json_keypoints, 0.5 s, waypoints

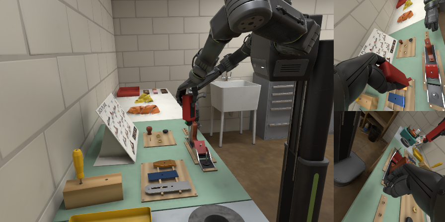R 384 -286 944, 1 -1 -100, -8 100 -1, 5, tips 13 31 104, 20 48 105, 5 48 105, -8 34 53, -18 33 48. L 425 95 1138, -2 -2 -100, -79 61 0, 35, tips 6 -15 104, 19 -61 105, 6 -63 105, -10 -63 102, -24 -58 92. Base. Camera 427 993 1357, 10 -96 -27, -100 -9 -3
{"right": {"points": [382.7, -284.9, 1063.8, 384.9, -298.4, 944.0, 382.8, -273.7, 943.7], "thumb": [12.8, 30.7, 104.2], "index": [20.4, 47.9, 104.9], "middle": [5.4, 48.2, 105.0], "ring": [-8.2, 33.7, 53.1], "little": [-17.8, 32.8, 47.8]}, "left": {"points": [428.1, 97.4, 1258.1, 403.6, 111.6, 1138.3, 447.3, 78.0, 1138.1], "thumb": [5.5, -14.7, 103.5], "index": [18.7, -61.3, 105.1], "middle": [5.8, -63.4, 105.3], "ring": [-10.1, -62.6, 102.5], "little": [-23.5, -58.1, 91.5]}, "base": [0.0, 0.0, 0.000]}

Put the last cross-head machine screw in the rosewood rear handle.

{"right": {"points": [334.0, -163.9, 1103.0, 337.8, -175.9, 983.2, 323.8, -159.7, 983.1], "thumb": [12.9, 33.0, 103.6], "index": [20.1, 46.8, 104.5], "middle": [5.3, 47.0, 104.5], "ring": [-8.3, 33.7, 53.3], "little": [-17.5, 32.8, 47.7]}, "left": {"points": [428.2, 97.6, 1259.1, 409.6, 107.1, 1139.2, 441.6, 82.6, 1139.1], "thumb": [15.0, -57.7, 84.5], "index": [17.1, -37.2, 96.2], "middle": [4.1, -48.4, 100.5], "ring": [-10.2, -56.5, 101.4], "little": [-23.5, -58.0, 91.5]}, "base": [0.0, -0.1, 0.000]}
